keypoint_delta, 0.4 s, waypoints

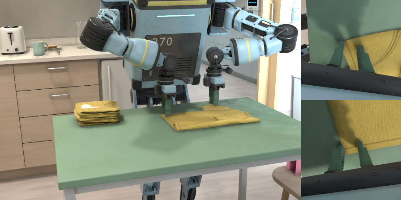R 54 451 1468, -1 100 -2, 28 -2 -96, 28. L 271 450 1605, 0 100 0, 28 0 -96, 28. Base. Camera 469, -1 26 97, 100 2 0

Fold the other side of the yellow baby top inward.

R500507500 L500507500 B500500500
